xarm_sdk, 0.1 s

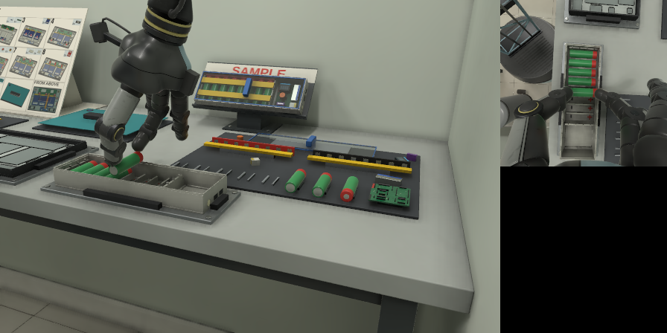R 540 118 75, -29 30 -91, 69 73 2, 39, tips 0 -32 176, 30 113 165, 0 31 179, -30 112 168. Base. Camera 467 -522 269, 37 86 -34, 92 -39 2
arm.set_servo_cartesian([540.3, 118.1, 75.1, 178.8, -24.3, 137.1])
arm.set_gripper_position(218)
arm.move_thumb(0.0, -31.7, 176.0)
arm.move_index(30.3, 113.5, 165.1)
arm.move_middle(0.0, 30.7, 178.6)
arm.move_ring(-30.3, 111.8, 167.5)
base.move(0.0, 0.0, 0.0)

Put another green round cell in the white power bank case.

arm.set_servo_cartesian([539.1, 117.7, 69.9, 178.6, -23.8, 137.2])
arm.set_gripper_position(135)
arm.move_thumb(0.0, -29.0, 175.1)
arm.move_index(30.3, 114.0, 165.2)
arm.move_middle(0.0, 26.5, 177.5)
arm.move_ring(-30.3, 118.3, 162.8)
base.move(-0.1, 0.0, 0.0)
